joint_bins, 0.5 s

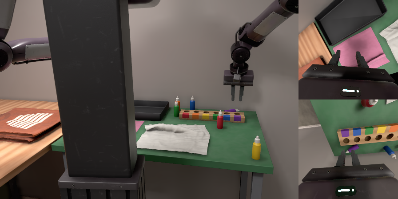R joints 18 58 -43 81 -44 -29 93, 484 -408 96, 30 -6 -95, 19 98 0, 19. L joints -5 25 -29 110 -29 -74 20, 412 124 145, 34 0 -94, -67 -71 -24, 50. Torso joints 933. Base. Camera -594 -161 416, 95 11 -29, 10 -99 -4

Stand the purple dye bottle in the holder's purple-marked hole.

130 110 133 119 134 98 160 78 128 128 128 128 128 128 128 116 128 128 128 128
